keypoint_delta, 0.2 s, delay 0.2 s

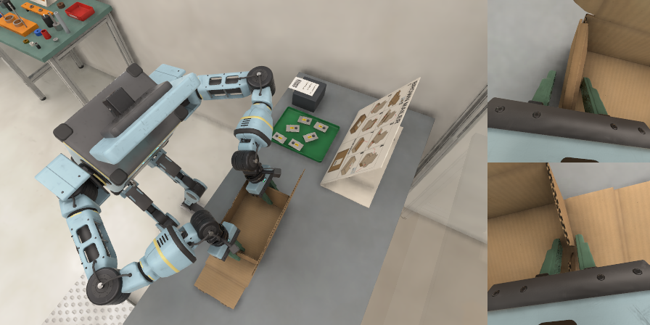R -90 1025 253, 42 89 -19, -46 3 -89, 24. L 35 1016 459, 43 87 -23, -48 0 -88, 42. Base. Camera 1864, -6 86 51, 100 7 0

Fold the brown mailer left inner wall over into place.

R501502500499500499499500499 L500501499521498532485498466 B500500500
